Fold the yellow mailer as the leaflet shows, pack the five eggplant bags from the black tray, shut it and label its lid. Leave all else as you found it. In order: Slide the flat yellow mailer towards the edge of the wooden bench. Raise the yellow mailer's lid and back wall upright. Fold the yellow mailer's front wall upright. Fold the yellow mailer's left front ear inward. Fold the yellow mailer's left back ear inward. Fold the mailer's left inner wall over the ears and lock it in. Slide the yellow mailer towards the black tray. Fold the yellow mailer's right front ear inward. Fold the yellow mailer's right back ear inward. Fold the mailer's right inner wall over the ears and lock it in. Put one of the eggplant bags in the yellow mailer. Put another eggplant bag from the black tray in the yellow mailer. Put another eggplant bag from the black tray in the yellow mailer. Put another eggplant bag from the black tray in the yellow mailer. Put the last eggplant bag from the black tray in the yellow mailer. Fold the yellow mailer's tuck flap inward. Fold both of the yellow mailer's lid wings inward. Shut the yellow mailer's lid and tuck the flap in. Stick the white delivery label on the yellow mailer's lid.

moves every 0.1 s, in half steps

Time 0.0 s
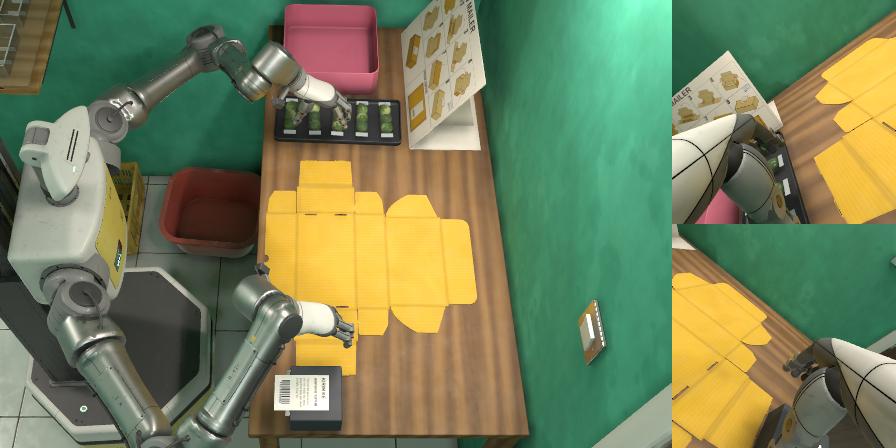C559 R503867402500600500600500506104t509490633i525612635m507613635r489613631e437849331 L505874546500600500400500494104t509510633i525388635m507387635r489387631e431869603

R498498500 L498498500
R498496500 L498496500
R498490500e502494501 L498490500e501492498
R498480500e502484501 L498480500e500484500
R496470501e502474501 L498470499e501474498
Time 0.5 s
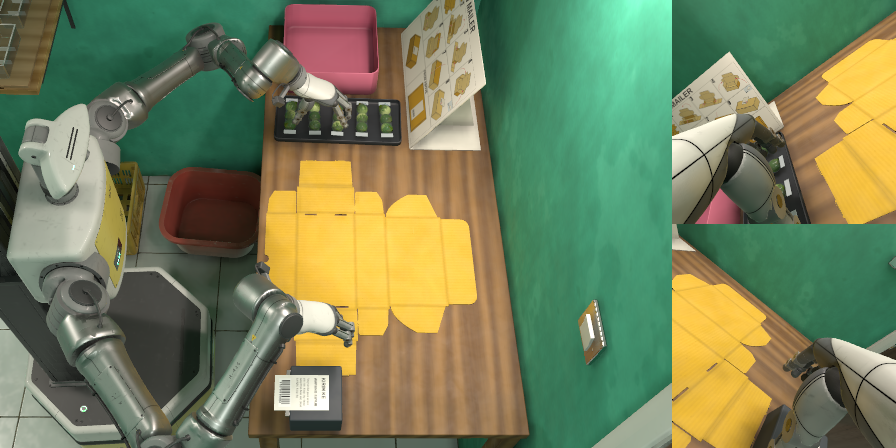C559 R503865402500600500600500506104t509490633i525612635m507613635r489613631e437847331 L505872546500600500400500494104t509510633i525388635m507387635r489387631e431867603

R496464501e502468501 L498464499e503468497
R498454500e502458501 L498456500e501458498
R498448500e503454503 L498450500e502454500
R498444500e505456505 L498444500e505454497
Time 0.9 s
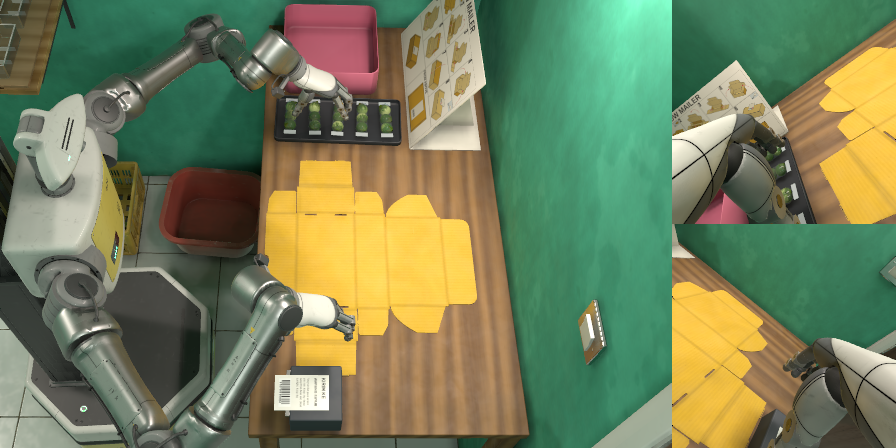C559 R503856402500600500600500506104t509490633i525612635m507613635r489613631e437839331 L505863546500600500400500494104t509510633i525388635m507387635r489387631e431859603

R498452500e505462503 L496452501e505460497
R498460499e504466501 L498460500e501464498
R498458499e502462501 L498458500e501460498
R498454500e502456501 L498454500e501456498
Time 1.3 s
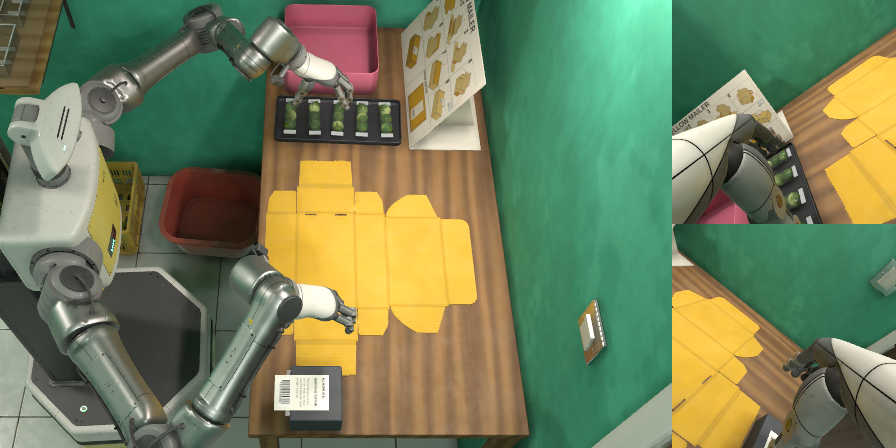C559 R503848402500600500600500506104t509490633i525612635m507613635r489613631e437830331 L505855546500600500400500494104t509510633i525388635m507387635r489387631e432850603

R498454500e502454501 L496452501e501456498
R498450500e502454501 L498450500e501454498
R498448500e505454503 L498448500e503452497
R498448500e505454503 L498450500e501452498
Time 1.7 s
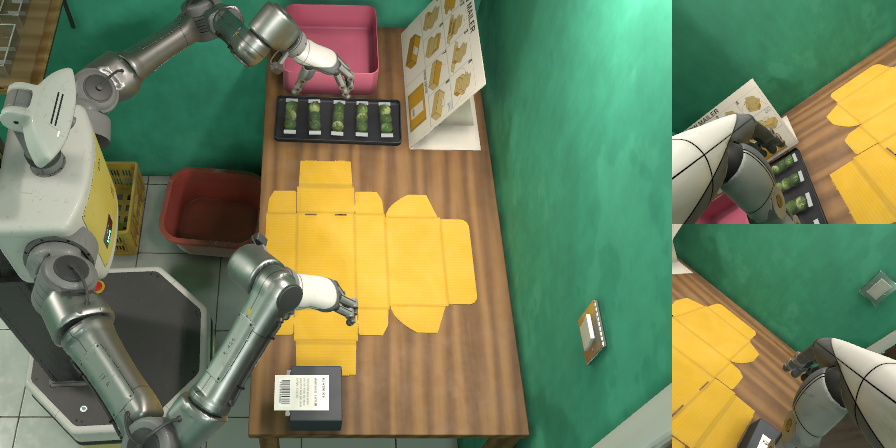C559 R503837402500600500600500506104t509490633i525612635m507613635r489613631e438820331 L505844546500600500400500494104t509510633i525388635m507387635r489387631e432840603

R498450500e502454501 L498450500e501454498
R498452500e502454501 L498450500e501454498
R496450501e502454501 L498450500e501454498
R496452501e502456501 L496452499e501454498
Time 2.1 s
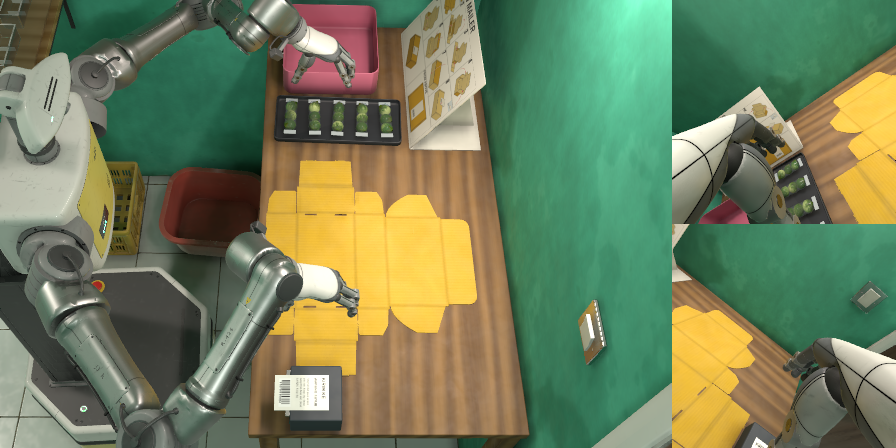C559 R503828402500600500600500506104t509490633i525612635m507613635r489613631e438810331 L505835546500600500400500494104t509510633i525388635m507387635r489387631e432830603

R498450500e502456501 L496452499e501454498
R498452500e502456501 L498452500e501454498
R498450500e502454501 L498450500e501454498
R498452500e502454501 L498452500e501454498
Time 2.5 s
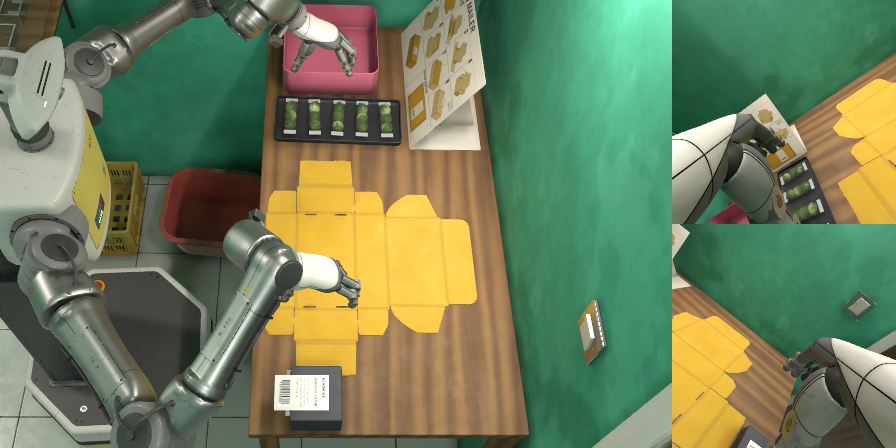C559 R503817402500600500600500506104t509490633i525612635m507613635r489613631e438800331 L505824546500600500400500494104t509510633i525388635m507387635r489387631e432820603

R498452499e502456501 L498452500e501454498
R496450499e502456501 L498450500e501454498
R496448501e503454503 L498448500e503454497
R498456500e505458503 L496456501e501460498
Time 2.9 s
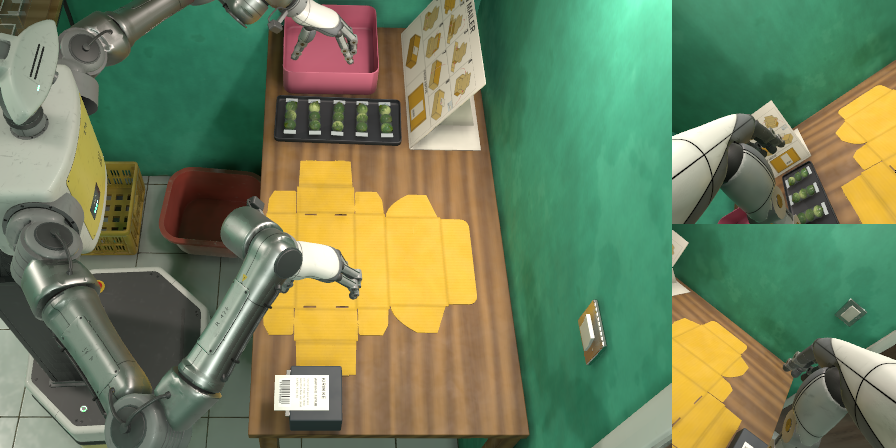C559 R503807402500600500600500506104t509490633i525612635m507613635r489613631e437790331 L505814546500600500400500494104t509510633i525388635m507387635r489387631e432810603

R498456500e505460503 L496458501e501460498
R498456500e502458501 L498456500e501458498
R496460501e502458501 L498460499e501458498
R496470501e502466500 L496468499e500466500
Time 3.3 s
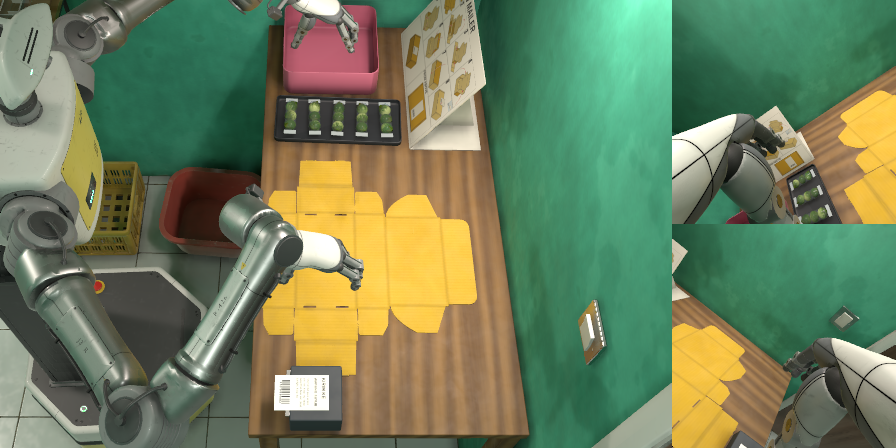C559 R503799402500600500600500506104t509490633i525612635m507613635r489613631e437782331 L505806546500600500400500494104t509510633i525388635m507387635r489387631e431802603

R498476500e502478501 L496478501e500478500
R498486500 L498486500
hold
hold
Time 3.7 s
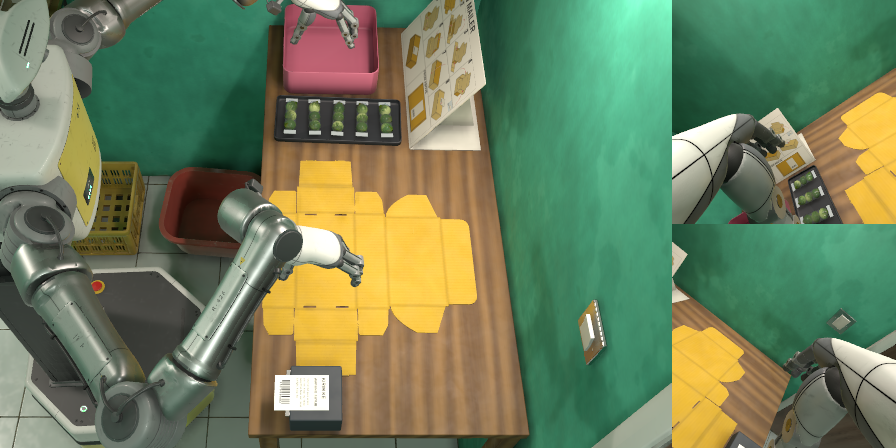C559 R503796402500600500600500506104t509490633i525612635m507613635r489613631e437778331 L505803546500600500400500494104t509510633i525388635m507387635r489387631e431799603

hold
hold
hold
Lt502489503i501492497m500496500r500499500
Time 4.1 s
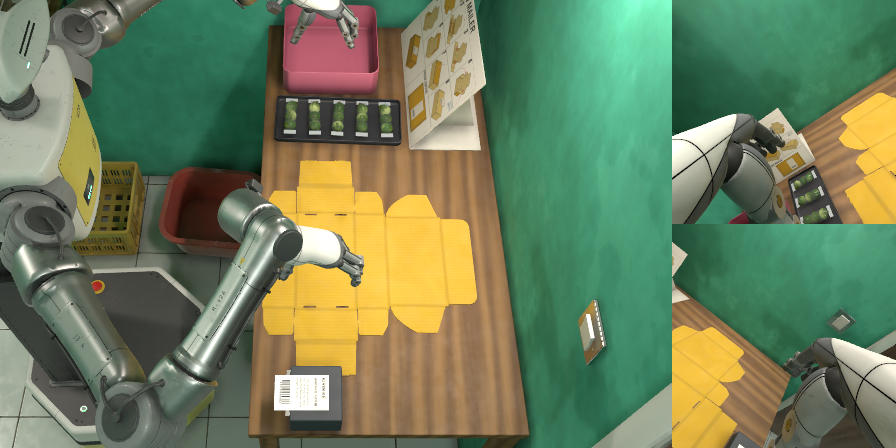C559 R503796402500600500600500506104t509490633i525612635m507613635r489613631e437778331 L505803546500600500400500494104t509510633i525387635m507387635r489387631e431799603

Lt507457505i502478489m500482497r499491498
Lt513421494i503465478m499466490r497476490
Lt518406473i503467475m498457479r495471485
Lt515426466m498470483r494469479
